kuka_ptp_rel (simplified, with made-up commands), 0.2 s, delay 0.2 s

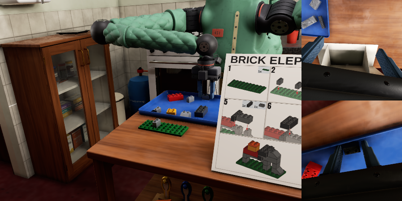R joints 90 24 -98 128 -95 83 -80, 503 64 24, 0 0 -100, -8 100 0, 40. L joints 146 75 -125 119 110 -101 41, 581 468 319, 0 0 -100, 0 100 0, 110. Torso joints 550. Camera 1479 538 400, -74 -58 -34, -60 80 -7

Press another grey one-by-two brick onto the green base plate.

R: PTP_REL {A1 -0.02, A2 -0.05, A3 -0.01, A4 0.01, A5 -0.03, A6 0.00, A7 0.06}
R: GRIP(19.4)
